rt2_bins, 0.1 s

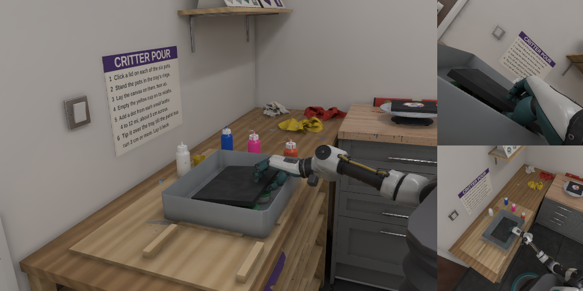R 654 -188 79, 63 22 -75, 71 25 66, 27, tips 15 23 125, 20 64 124, 3 67 125, -12 63 122, -28 61 109. Base. Camera -9 668 568, 67 -68 -32, -72 -69 -4

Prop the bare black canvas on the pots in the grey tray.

0 127 127 128 125 135 128 166 128 125 128 128 132 128 128 131 128 128 132 128 128 133 128 128 128 128
